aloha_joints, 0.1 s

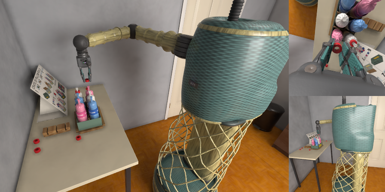R joints 99 83 80 112 90 88 -56, 612 -540 284, 1 0 -100, 100 -9 1, 25. Torso joints 735. Base. Camera 743 433 737, -44 -72 -54, -87 49 5
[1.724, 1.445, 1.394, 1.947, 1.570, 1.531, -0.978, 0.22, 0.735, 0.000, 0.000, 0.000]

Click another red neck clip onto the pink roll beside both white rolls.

[1.720, 1.450, 1.391, 1.939, 1.572, 1.524, -0.991, 0.14, 0.735, 0.000, 0.000, 0.000]
